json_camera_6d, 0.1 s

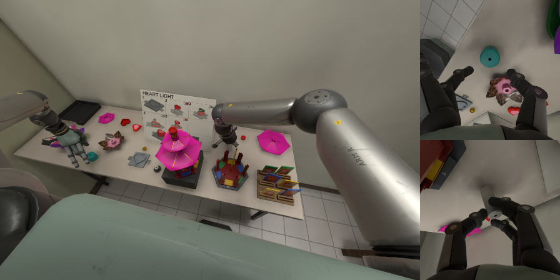R 119 6 797, 27 27 93, -66 -65 38, 21, tips 0 -12 142, 23 7 142, 0 26 148, -23 7 142. L -662 51 746, 1 61 79, -42 -71 56, 62, tips 0 41 145, 23 -103 129, 0 -39 147, -23 -103 129. Base. Head 13 53. Camera 1497, 0 -59 -81
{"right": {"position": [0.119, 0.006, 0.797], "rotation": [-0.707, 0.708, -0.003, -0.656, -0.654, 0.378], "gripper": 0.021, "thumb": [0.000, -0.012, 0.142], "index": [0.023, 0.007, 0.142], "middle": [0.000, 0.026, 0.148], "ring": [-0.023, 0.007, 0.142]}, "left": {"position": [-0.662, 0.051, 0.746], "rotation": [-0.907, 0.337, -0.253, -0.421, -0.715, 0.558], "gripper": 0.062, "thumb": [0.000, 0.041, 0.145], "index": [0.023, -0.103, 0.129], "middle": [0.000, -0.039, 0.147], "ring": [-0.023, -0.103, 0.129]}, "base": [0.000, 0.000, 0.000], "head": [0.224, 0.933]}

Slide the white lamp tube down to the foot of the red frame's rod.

{"right": {"position": [0.118, -0.011, 0.772], "rotation": [-0.697, 0.717, -0.009, -0.669, -0.644, 0.371], "gripper": 0.007, "thumb": [0.000, -0.009, 0.141], "index": [0.023, 0.010, 0.144], "middle": [0.000, 0.009, 0.143], "ring": [-0.023, 0.010, 0.144]}, "left": {"position": [-0.662, 0.051, 0.746], "rotation": [-0.907, 0.337, -0.252, -0.421, -0.715, 0.558], "gripper": 0.062, "thumb": [0.000, 0.040, 0.145], "index": [0.023, -0.103, 0.128], "middle": [0.000, -0.039, 0.147], "ring": [-0.023, -0.103, 0.128]}, "base": [0.000, 0.000, 0.000], "head": [0.224, 0.933]}
